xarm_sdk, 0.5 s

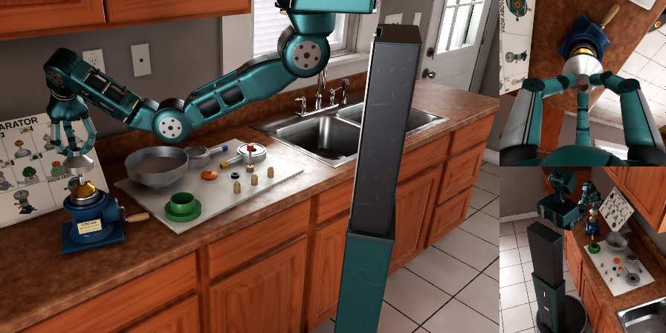R 649 133 271, 0 0 -100, -76 65 0, 22, tips 0 -20 151, 17 10 151, -15 9 150. Base. Camera -73 959 752, 26 -85 -46, -96 -29 1
arm.set_servo_cartesian([649.1, 132.6, 271.2, 179.9, 0.1, -130.7])
arm.set_gripper_position(125)
arm.move_thumb(0.0, -20.1, 150.7)
arm.move_index(17.1, 9.9, 150.5)
arm.move_middle(-15.4, 8.9, 149.7)
base.move(0.0, 0.0, 0.0)

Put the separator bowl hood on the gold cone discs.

arm.set_servo_cartesian([648.7, 134.3, 246.3, 181.2, -1.8, -130.7])
arm.set_gripper_position(39)
arm.move_thumb(0.0, 8.5, 132.9)
arm.move_index(-17.8, -11.0, 122.6)
arm.move_middle(17.2, -9.9, 123.9)
